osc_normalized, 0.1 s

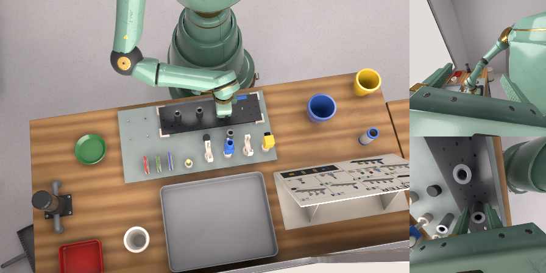R 405 -209 58, -1 0 -100, -88 47 1, 36. L 381 103 523, -26 -96 -7, -87 26 -42, 110. Base. Camera 794 -536 1367, -25 17 -96, 54 84 1

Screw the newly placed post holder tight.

[0.003, 0.001, -0.001, 0.006, 0.001, 0.355, 0.34, 0.000, 0.000, 0.000, 0.000, 0.000, 0.000, -1.00, 0.000, 0.000, 0.000]
